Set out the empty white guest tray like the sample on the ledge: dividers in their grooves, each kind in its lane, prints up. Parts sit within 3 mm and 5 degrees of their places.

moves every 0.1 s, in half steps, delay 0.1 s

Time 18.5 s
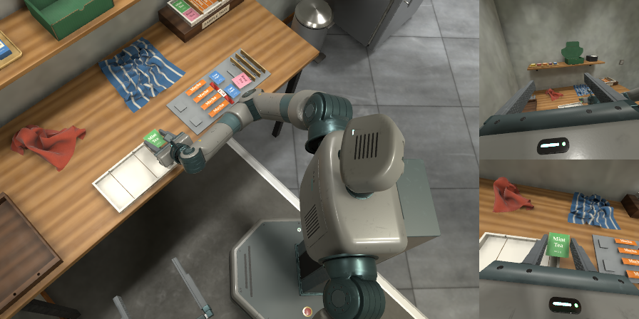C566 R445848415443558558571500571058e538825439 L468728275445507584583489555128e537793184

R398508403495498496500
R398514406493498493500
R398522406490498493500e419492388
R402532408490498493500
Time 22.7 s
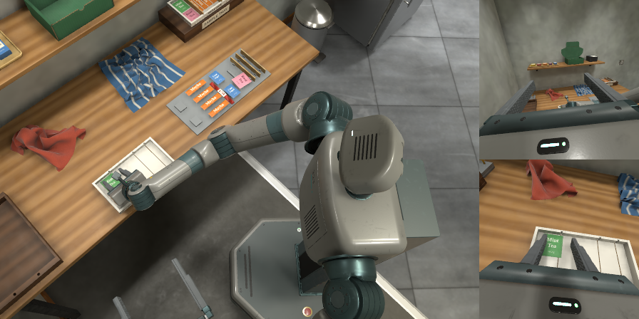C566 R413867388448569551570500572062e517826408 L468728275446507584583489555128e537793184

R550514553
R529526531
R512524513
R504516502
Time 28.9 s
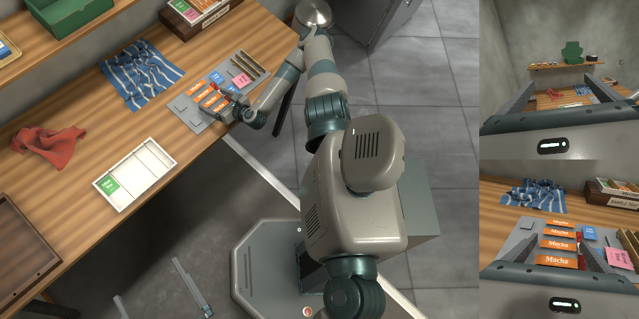C566 R498867473439551561571500571109e590787482 L468728275446507584583489555128e537794184

hold
R502500499500500500497
hold
hold
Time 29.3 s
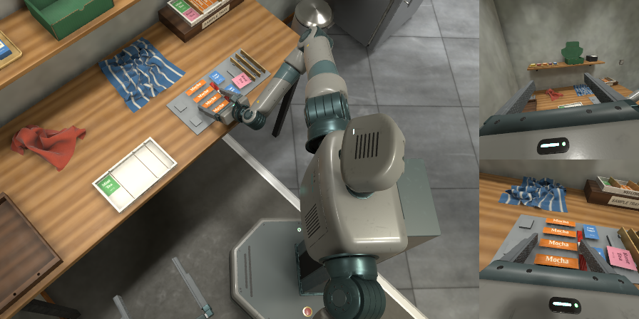C566 R498868473439551561571500571106e590787482 L468728275446507584583489555128e537794184

R502498499500500500497
hold
R503498500500500500497
hold
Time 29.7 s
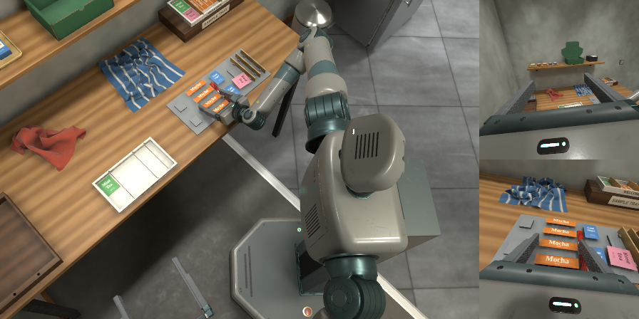C566 R498868473439551561571500571100e590787482 L468728275446507584583489555128e537794184

R503498500500500500497
hold
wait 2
R502498499500500500497
hold
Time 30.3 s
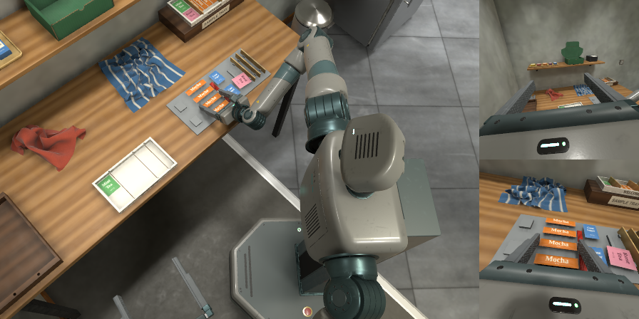C566 R498868473439551561571500571098e590787482 L468728275446507584583489555128e537794184

hold
R499472496501498502500
R492446489502494503500
R475420469506484508500
R456412446509472513500
R442418426513464518500
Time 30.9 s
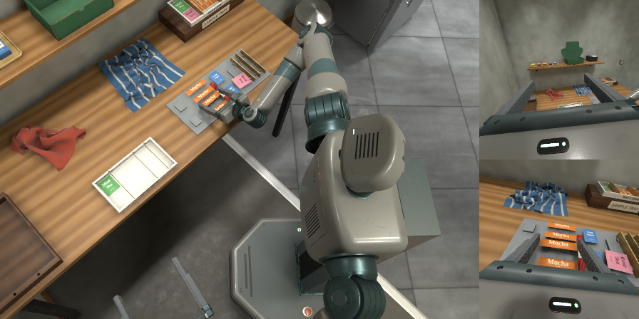C566 R496860471435549558567500574098e588782485 L468728275446507584583489555128e537794184

R434430415514458519500
R430446410512454521500
R428458407512452521500
R427468405510452520500
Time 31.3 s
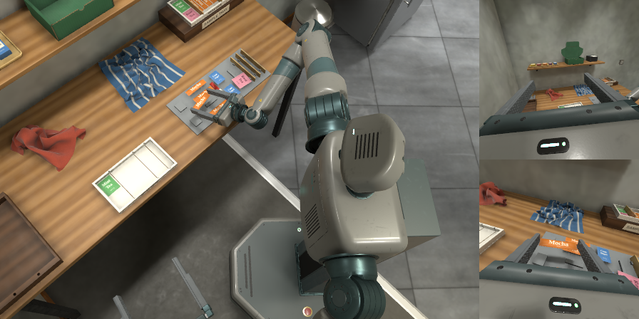C566 R487850459421540547552500586098e587782485 L468728275446507584583489555128e537794184

R425472403508450519500
R423478400504448516500
R421482401503448515500
R420486400503448510500
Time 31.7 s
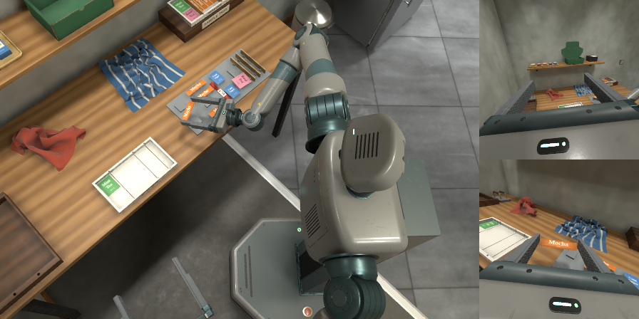C566 R473846442407528523524500597098e584786483 L468728275446507584583489555128e537794184

R420492400502446506500
R419496398500446500500
R417500399499446496500
R417502399500446493500
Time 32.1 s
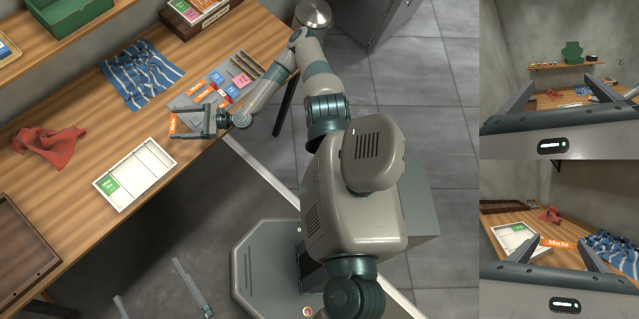C566 R462845429403525500500500600098e580788482 L468728275446507584583489555128e537794184

R420506400500448490500
R425508406502450486500
R428512411504452485500
R434514419506458484500
